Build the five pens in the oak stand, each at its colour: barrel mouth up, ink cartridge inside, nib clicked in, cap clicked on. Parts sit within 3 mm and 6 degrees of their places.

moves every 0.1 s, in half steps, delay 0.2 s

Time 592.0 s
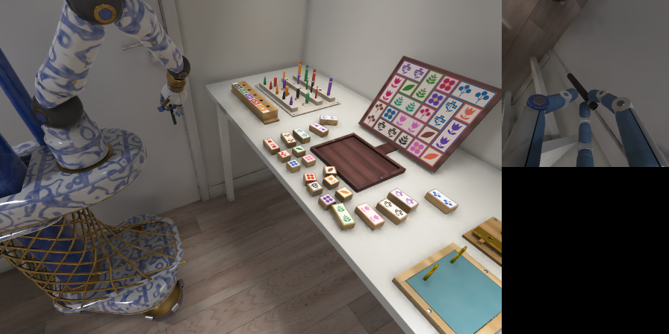C541 R417620483463582544446442562016t500478647i512506649m488506649e424513398

hold
hold
hold
R500494500
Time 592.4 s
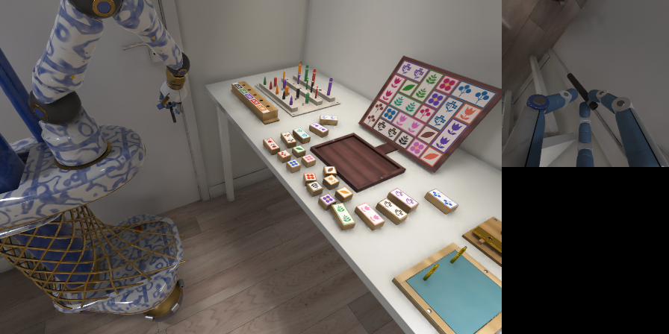C541 R417618483463582544446442562016t500478647i512506649m488506649e424511398

R500484500e500484500
R500470500e502470500
R500458498e500458500
R500448498e494452497
R500446500e494452499
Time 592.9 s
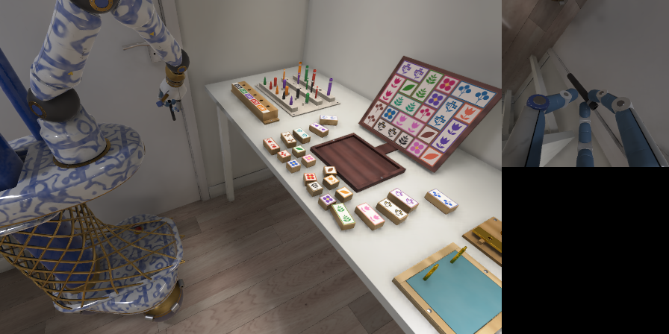C541 R417614483463582544446442562016t500478647i512506649m488506649e424506398

R500450500e496454498
R500454500e500456500
R500456500e502458500
R500458500e502458500
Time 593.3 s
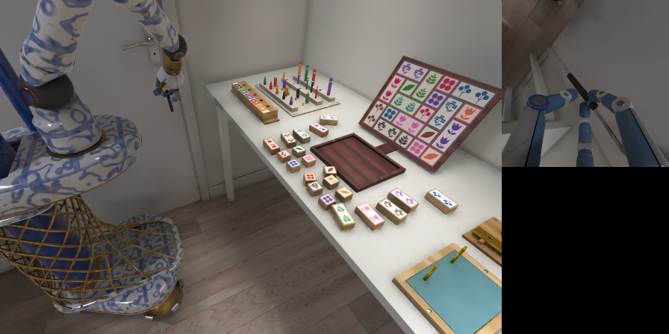C541 R417603483463582544446442562016t500478647i512506649m488506649e423496397

R500456500e500458500
R498458500e500458500
R500458500e500458500
R500458500e500458500
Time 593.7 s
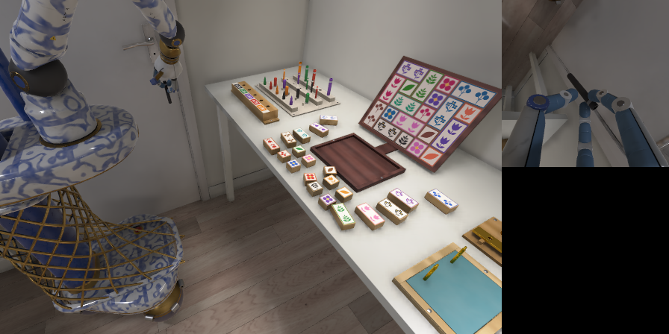C541 R417594483463582544446442562016t500478647i512506649m488506649e423487397

R500458500e500458500
R500464500e504462502
R500474500e510468503
hold
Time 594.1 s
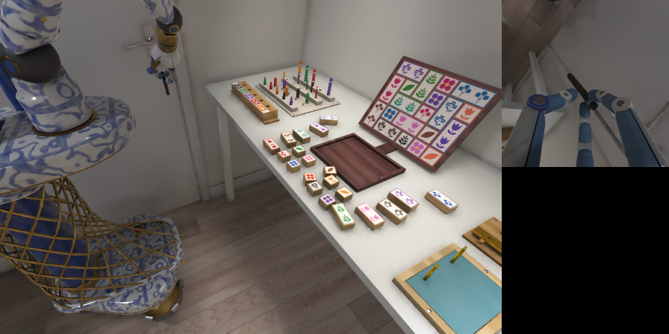C541 R417585483463582544446442562016t500478647i512506649m488506649e423478397

hold
hold
hold
hold
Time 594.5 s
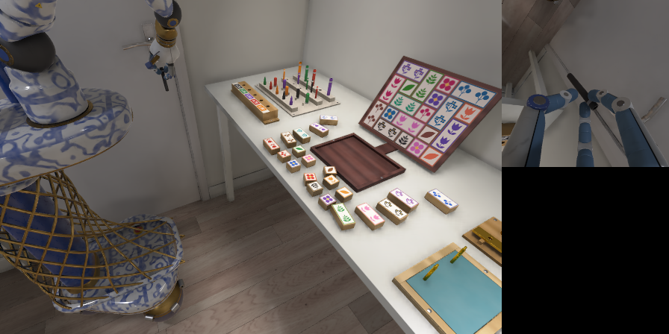C541 R417583483463582544446442562016t500478647i512506649m488506649e424476398

E498499
E484494
E458485
E424473
E391461
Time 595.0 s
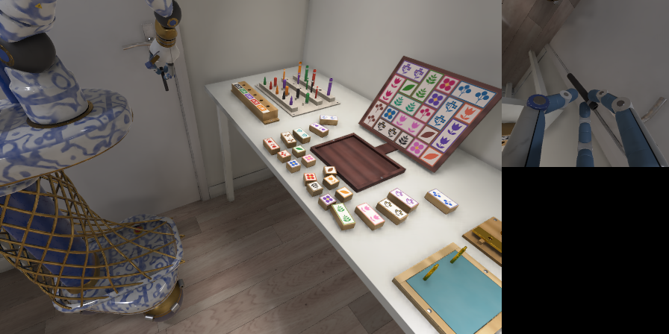C541 R417583483463582544446442562016t500478647i512506649m488506649e424476398

E366452
E353448
E352448
E364452
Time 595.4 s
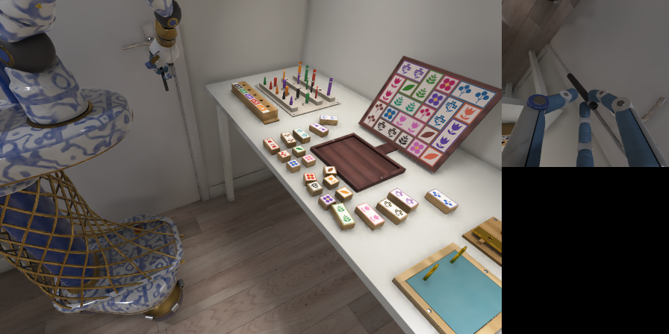C541 R417583483463582544446442562016t500478647i512506649m488506649e424476398

E388460
E422472
hold
hold
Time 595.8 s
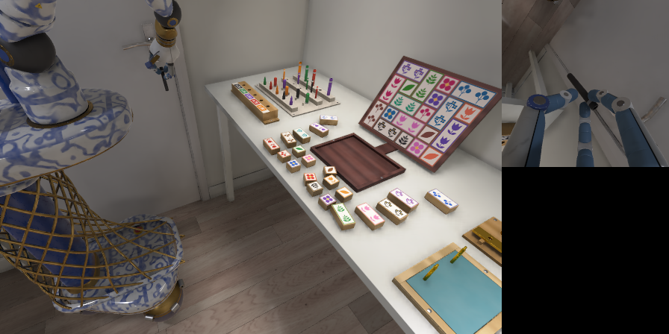C541 R417583483463582544446442562016t500478647i512506649m488506649e424476398

hold
hold
hold
hold
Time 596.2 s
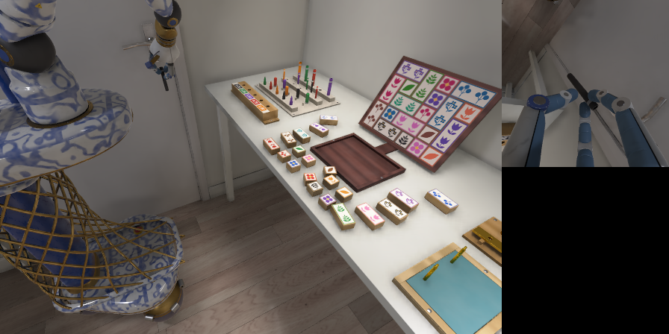C541 R417583483463582544446442562016t500478647i512506649m488506649e424476398

hold
B501500500
B505500500
B510500500
B516500500
B521500500
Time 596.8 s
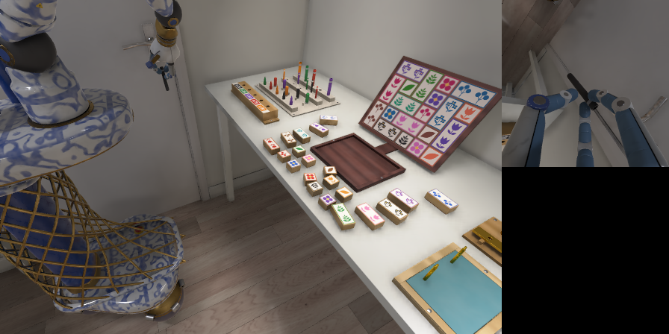C541 R418583483463582544446442562016t500478647i512506649m488506649e425476398

B526500500
B531500500
B535500500
B539501500
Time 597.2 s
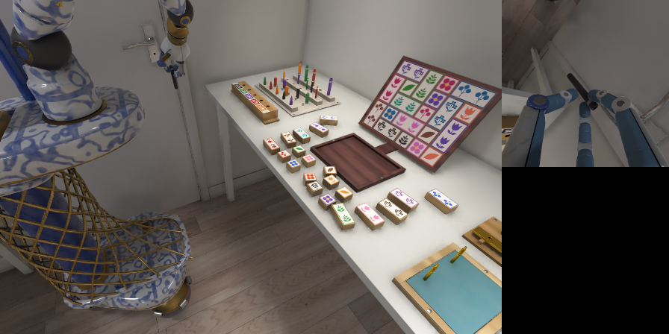C541 R427583487463582544446442562016t500478647i512506649m488506649e432476401

B542501500
B544500500
B546500500
B547500500
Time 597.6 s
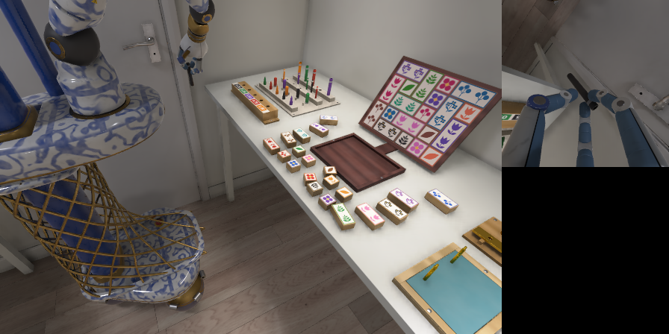C541 R444583495463582544446442562016t500478647i512506649m488506649e451476410

B548501501
B547500501
B546500500
B545500500
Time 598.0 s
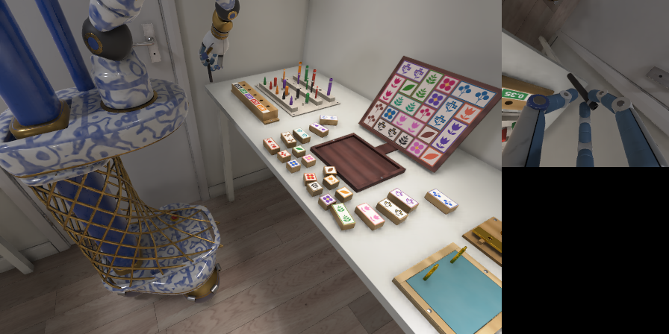C541 R462583504463582544446442562016t500478647i512506649m488506649e469476419

B542501500
B539500500
B536500500
B532500500
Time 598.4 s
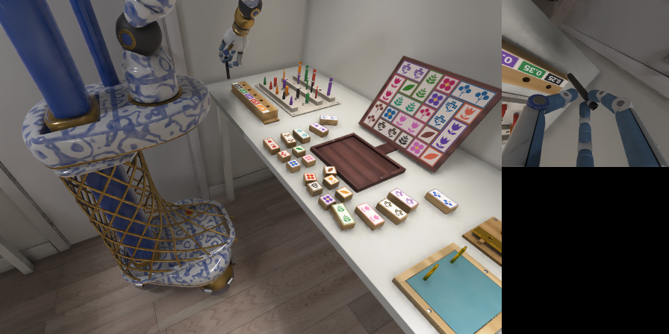C541 R476583511463582544446442562016t500478647i512506649m488506649e481476425

B527500500
B522500500
B517500500
B511500500
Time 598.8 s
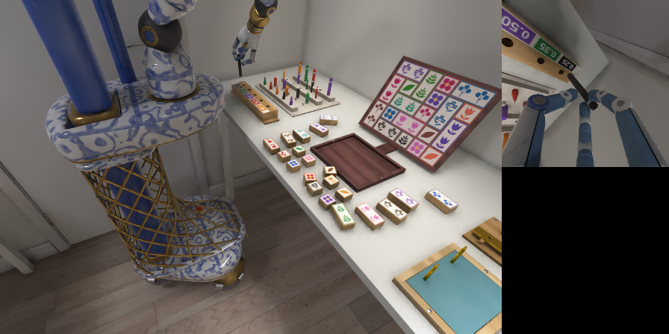C541 R489583517463582544446442562016t500478647i512506649m488506649e496476432

B506500500
hold
hold
R499508502502500501500
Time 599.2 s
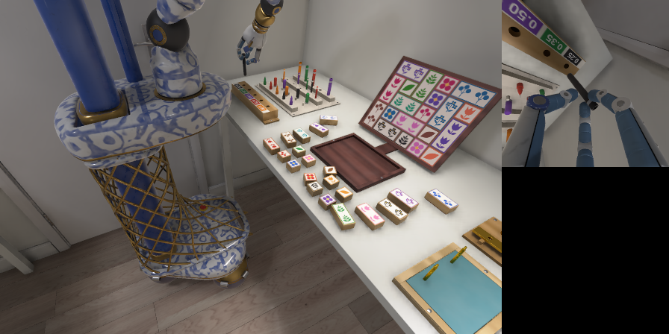C541 R491583518463582544446442562016t500478647i512506649m488506649e499476433

R499520502503500503500
R499532504506500506500
R497538503508500507500
R497536503506500506500
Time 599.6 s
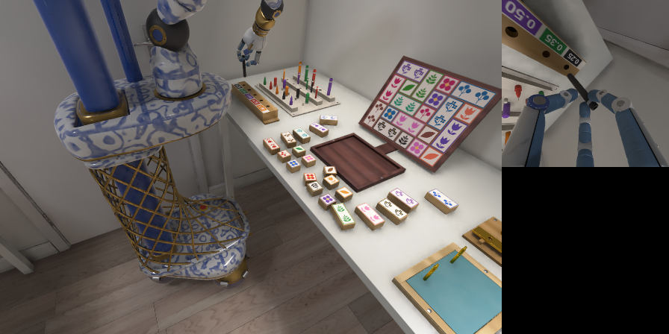C541 R491587519461580546448440560016t500478647i512506649m488506649e503480432

R497528503505500504500
R499514502
R500504500502500501500
hold
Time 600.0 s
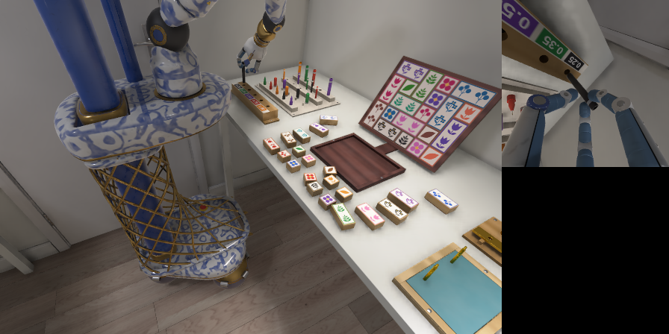C541 R490593519458576549450436558016t500478647i512506649m488506649e509487431

hold
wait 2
R499504497
R499506497
R500508500
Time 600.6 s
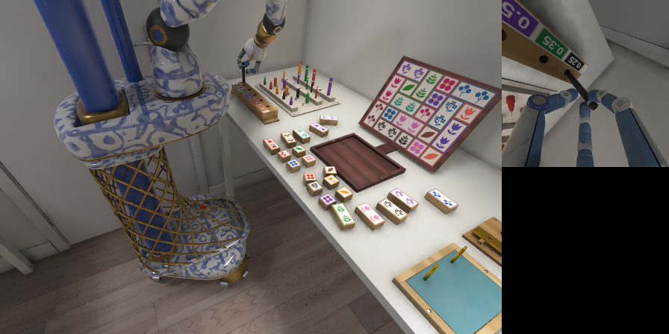C541 R490593519458576550450435557016t500478647i512506649m488506649e509488431

R500508500
R500508500
R500508500
R500508500
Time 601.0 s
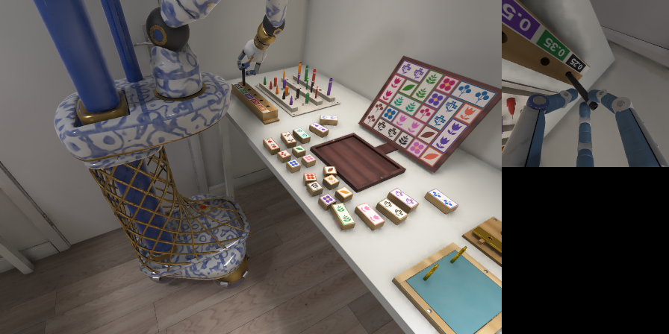C541 R490594519458576550450435557016t500478647i512506649m488506649e510489431

R500508500
hold
R500502500
hold
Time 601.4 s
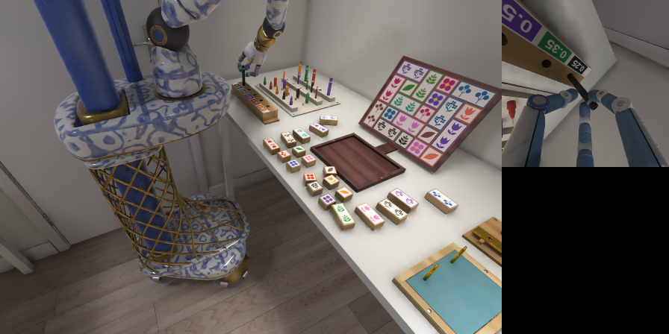C541 R490596519458576550450435557016t500478647i512506649m488506649e511490432

hold
R500508500
R500518500
R500526500
R500528500
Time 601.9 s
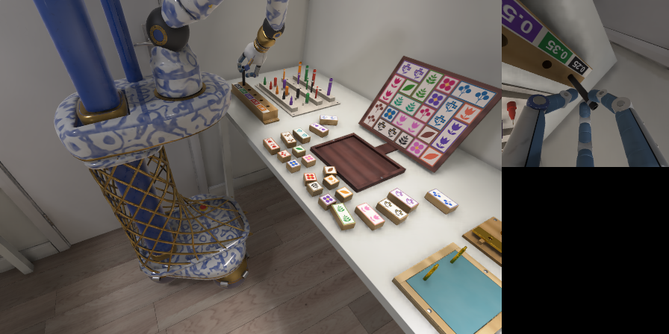C541 R490597519458576550450435557016t500478647i512506649m488506649e511491432

R500522500
R500516500
hold
hold
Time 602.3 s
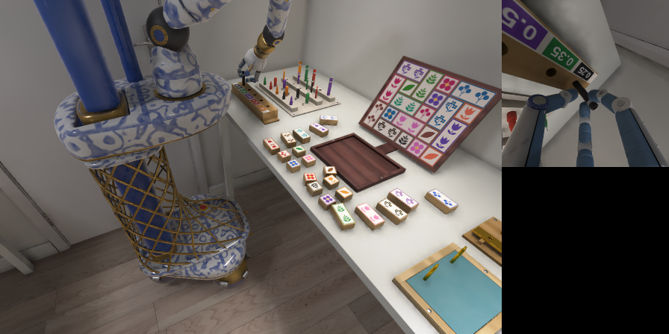C541 R490602519458576550450435557016t500478647i512506649m488506649e515495433

R500500500
hold
Ri496499499m504499499
Ri499500500m501500500
Ri501500500m499500500
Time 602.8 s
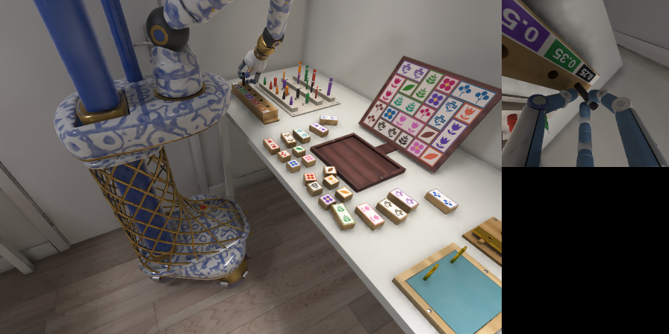C541 R490603519458576550450435557017t500478647i512506649m488506649e515496433

Rt500498500i501501500m499501500
Rt500497500i502501499m498501499
Rt500496500m498502499
Rt500494500i505503499m495503499
Rt500496500i507505499m492505499
Rt500499500i505504499m494504499
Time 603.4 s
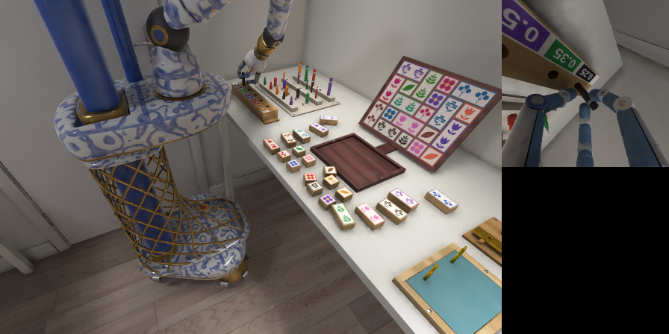C541 R490603519458576550450435557022t500475647i515507648m486507649e515496433

Rt500503500m497503499
Rt500505500
Rm500500499
R501496498t500503500
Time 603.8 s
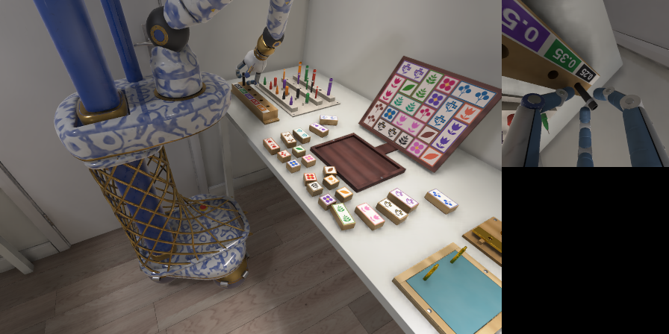C541 R490603519458576550450435557032t500474647i520512647m480511647e515496433

R504484495
R507472492i499500500
R510462491498502499500
R515458493496502501500
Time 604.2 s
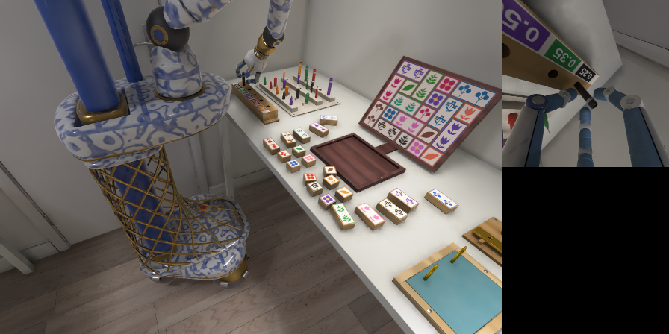C541 R491601519458576550450435557030t500478647i520512647m480511647e513493432

R531468503491506501500
R548480515484512498500
R563490525477518498500
R574492529474520497500
